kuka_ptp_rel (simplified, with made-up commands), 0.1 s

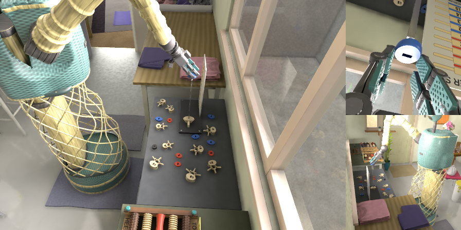R joints 136 22 20 120 54 40 -57, 776 -224 436, 62 -16 -77, 24 97 -1, 36. Torso joints 818. Base. Camera 462 -1223 1171, 13 68 -72, 98 -19 0

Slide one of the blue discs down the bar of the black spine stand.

PTP_REL {A1 -0.82, A2 0.25, A3 0.24, A4 -0.14, A5 -0.76, A6 0.44, A7 0.39}
GRIP(32.0)
